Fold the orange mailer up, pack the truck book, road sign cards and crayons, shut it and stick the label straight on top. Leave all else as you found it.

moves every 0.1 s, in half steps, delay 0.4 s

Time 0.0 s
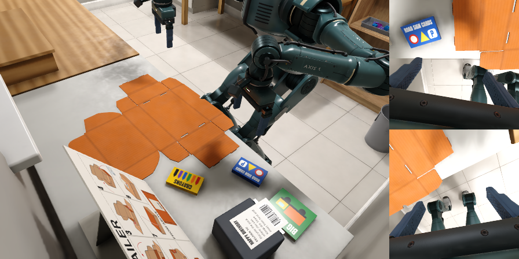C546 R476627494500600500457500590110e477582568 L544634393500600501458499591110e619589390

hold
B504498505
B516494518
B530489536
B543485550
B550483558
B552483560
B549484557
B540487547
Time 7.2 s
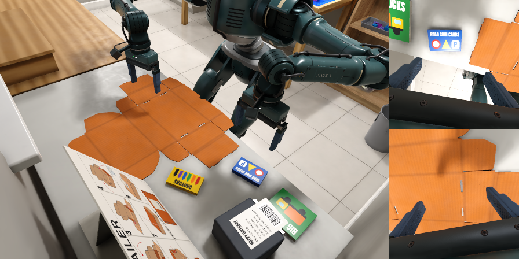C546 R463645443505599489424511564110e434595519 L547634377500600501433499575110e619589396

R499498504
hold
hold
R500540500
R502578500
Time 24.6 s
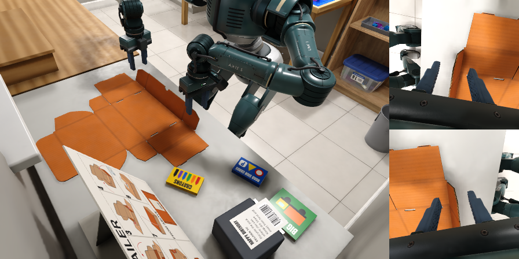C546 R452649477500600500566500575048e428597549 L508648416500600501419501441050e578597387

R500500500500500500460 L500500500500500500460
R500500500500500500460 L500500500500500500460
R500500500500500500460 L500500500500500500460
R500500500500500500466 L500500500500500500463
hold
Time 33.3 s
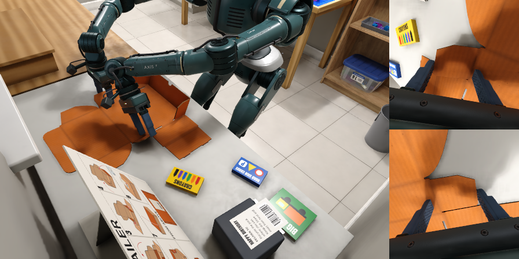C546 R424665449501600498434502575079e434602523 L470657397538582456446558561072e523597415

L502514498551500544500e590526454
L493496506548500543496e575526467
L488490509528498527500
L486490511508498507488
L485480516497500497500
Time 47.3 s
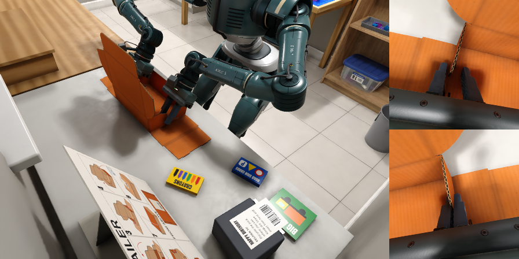C546 R443660456455581462434500575002e430603540 L482659415453579460435500576026e565604390

L498506498500500498492
L495510495
L492510493
L490506492502502500496
L488508490
L487508487
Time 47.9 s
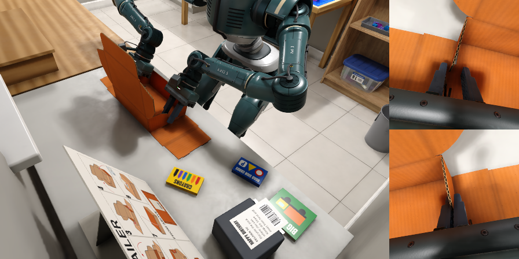C546 R443660456455581462434500575002e430603540 L483659417453579460435500576026e566605390

hold
L497502497
hold
hold
hold
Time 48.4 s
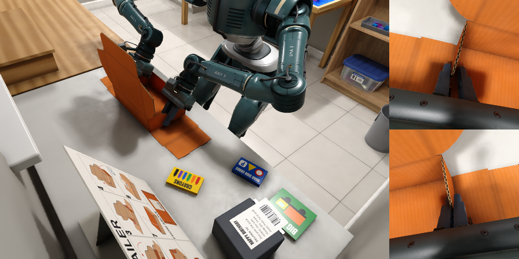C546 R443660456455581462434500575002e430603540 L480661414453579461436500577014e565606391

L498502500498500502486
hold
L500502500500500500500
hold
hold
hold
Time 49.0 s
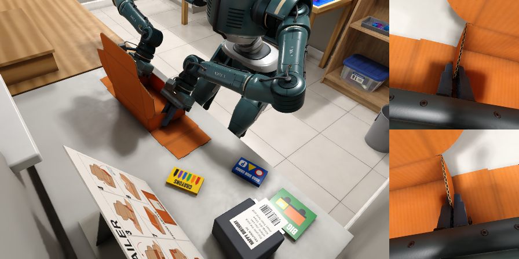C546 R443660456455581462434500575002e430603540 L480661414453579460436500577004e565606391

R500500500500500500500
hold
hold
hold
R500500498500500500528
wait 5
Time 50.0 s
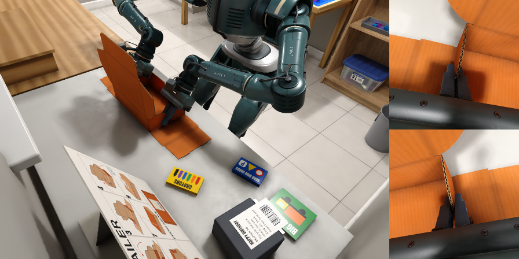C546 R443660456455581462434499575010e430603540 L480661414453579460436500577002e565606390

R497498505500500500514
R490486512
R494478518503500495500
R513478522515500482500
R530482526525502472500
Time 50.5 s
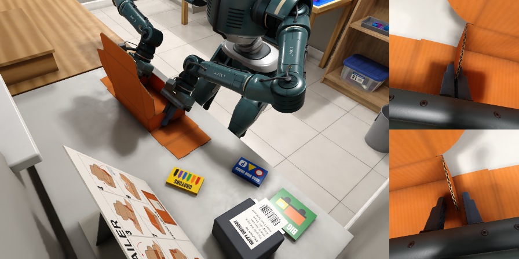C546 R443660456455581462434499575032e430603540 L480661414453579460436500577002e565606390

R537484529528502467500
R538488514526502468500
R543496480526500470500
R546500459525500472492e513492421
R551500462520500477500
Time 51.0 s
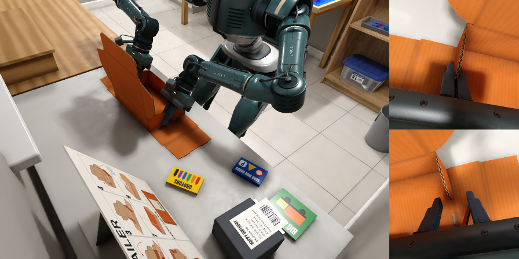C546 R446655462468590472435500576044e429599543 L480661414452579461436500577002e565606390

R550500477515500482487
R552502493510500488500
R550502503507500492500
R546502512
R536502517
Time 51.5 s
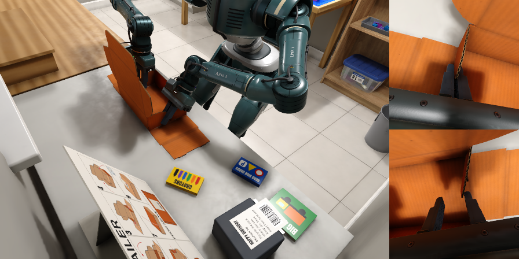C546 R458654456491599492435500576032e431597530 L480661415451579463439499579003e567606390

R524502515
R506486511501500504491
R476446503492500512500 L500504484
R448426505483500518472
R428452526476498513500
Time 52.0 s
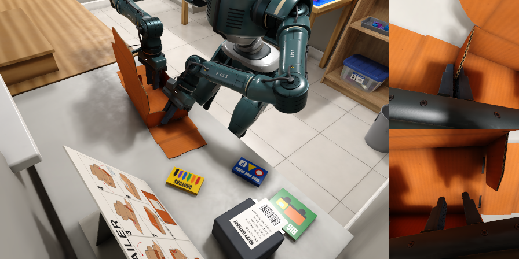C546 R468654456496600495435501576029e433599524 L480661416450579465440498580006e567606390

R416490547475496508500e477496620
R414504554475494506500
R415502553475494506500
R415502553475494506500
R416502555475494506500
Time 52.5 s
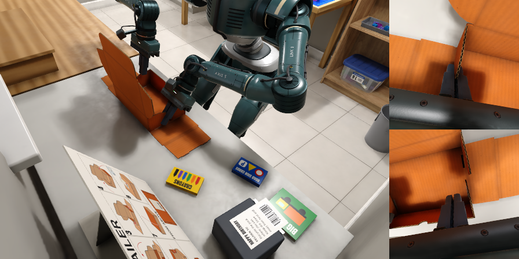C546 R457643461486597481434505575000e430593534 L480661414452579461437500577002e566606390

R416502555473494506500
R415502553473494506500
R415504553475494506500
R424512547476494503500 L502504498500498502500
R451534529482494500500 L501504496508498507500
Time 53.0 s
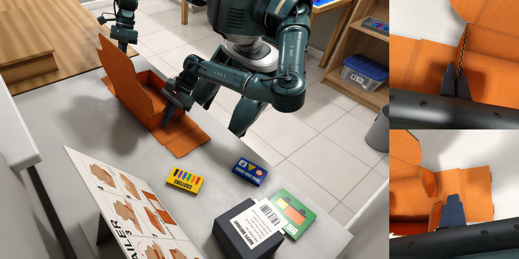C546 R434644476483589457429519568000e431595570 L480661414453579461436500577002e566606390

R476552511485494497500 L501504496513500512500
R494560499489494494500 L501504496515500513500
R501554496493494495500 L501504496513500512500
R502530498 L502504498
hold
